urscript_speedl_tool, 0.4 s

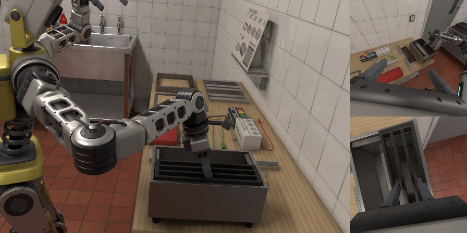R 131 493 784, 33 94 0, 1 0 -100, 44. L -216 118 1249, 72 56 -42, -57 12 -81, 110. Base. Camera 657, 3 40 92, 100 -8 0

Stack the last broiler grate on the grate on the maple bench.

speedl(in_tool([-0.006, 0.001, 0.019, 0.00, 0.00, 0.00]), a=5) # right
rq_move(154) # right
speedl(in_tool([0.000, 0.000, 0.000, 0.00, 0.00, 0.00]), a=5) # left
rq_move(0) # left
set_base([0.000, 0.000, 0.000])
